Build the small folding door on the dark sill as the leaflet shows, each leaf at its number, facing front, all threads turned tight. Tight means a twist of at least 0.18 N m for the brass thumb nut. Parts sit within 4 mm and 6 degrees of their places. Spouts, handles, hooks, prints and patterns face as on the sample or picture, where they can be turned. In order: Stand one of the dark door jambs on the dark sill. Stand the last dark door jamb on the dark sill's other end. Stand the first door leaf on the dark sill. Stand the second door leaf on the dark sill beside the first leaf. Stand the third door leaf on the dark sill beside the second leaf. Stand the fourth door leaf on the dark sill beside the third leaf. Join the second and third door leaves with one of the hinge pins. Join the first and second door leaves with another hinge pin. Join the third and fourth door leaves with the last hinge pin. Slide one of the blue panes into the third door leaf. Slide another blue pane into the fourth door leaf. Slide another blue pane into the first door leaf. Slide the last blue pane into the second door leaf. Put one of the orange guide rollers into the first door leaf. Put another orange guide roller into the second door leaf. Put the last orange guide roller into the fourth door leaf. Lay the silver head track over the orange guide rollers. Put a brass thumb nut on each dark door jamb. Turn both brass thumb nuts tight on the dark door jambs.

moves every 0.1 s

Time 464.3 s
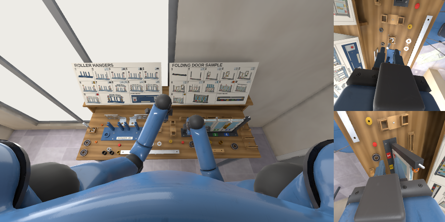C558 R533691331500597525500475597028e554654242 L494670343501598520491520403026e459650270 E500558

R454521495496500500500 L448496495505502502500
R454521495496500500500 L448496495504502502500
R454520495495500501500 L449497494503502502500
R455520494495500501500 L449497494502502502500
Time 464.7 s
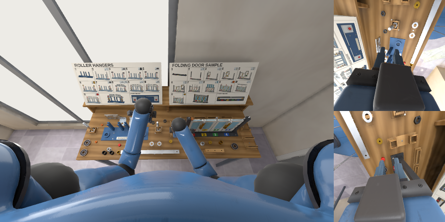C558 R513701328501598518500482598028e551654249 L471668341500596527487526404026e450653260 E500558

R454521494495500501500 L449497494501502502500
R454521495496500501500 L448497494501502502500
R454520495496500501500 L448496495502502502500
R454520495495500501500 L449496495504502501500
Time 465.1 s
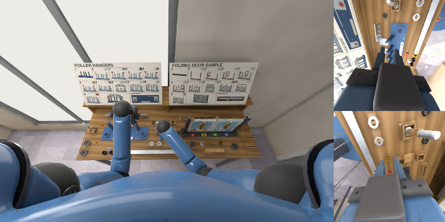C558 R493710326501599512500488599028e543653257 L448667339499596529483528406026e446654254 E500558

R454520494495500500500 L449496495504503501500
R455520494496499500500 L451496495504502501500
R455520495496499501500 L455497495504502501500
R458519495496500501500 L463500496503502501500
